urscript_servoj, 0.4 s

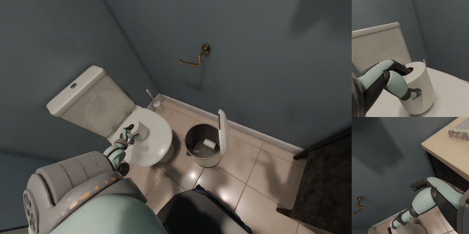R joints 64 74 -23 141 -145 74 -57, 533 -97 859, 21 92 -34, 83 -35 -44, 81, tips 13 -10 103, 18 89 104, 3 90 105. L joints -30 5 39 124 18 -31 74, 240 564 565, 53 13 -84, -21 -94 -28, 29, tips 13 -17 104, 17 -59 105, 4 -57 105. Torso joints 45. Camera 277 58 1099, 25 53 -81, 61 -74 -29
servoj([1.1198, 1.2844, -0.4074, 2.4616, -2.5375, 1.2913, -0.9986]) # right
rq_move(0) # right
set_thumb([0.013, -0.010, 0.103]) # right
set_index([0.018, 0.089, 0.104]) # right
set_middle([0.003, 0.090, 0.105]) # right
servoj([-0.5167, 0.0833, 0.6841, 2.1663, 0.3184, -0.5429, 1.2933]) # left
rq_move(164) # left
set_thumb([0.013, -0.017, 0.104]) # left
set_index([0.017, -0.059, 0.105]) # left
set_middle([0.004, -0.057, 0.105]) # left
set_torso([0.045])

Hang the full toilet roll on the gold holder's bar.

servoj([1.1160, 1.2828, -0.4096, 2.4600, -2.5397, 1.2886, -0.9991]) # right
servoj([-0.4997, 0.3814, 0.7082, 2.0847, 0.6537, -0.5735, 1.4437]) # left
rq_move(216) # left
set_thumb([0.015, -0.041, 0.098]) # left
set_index([0.017, -0.044, 0.101]) # left
set_middle([0.003, -0.049, 0.103]) # left
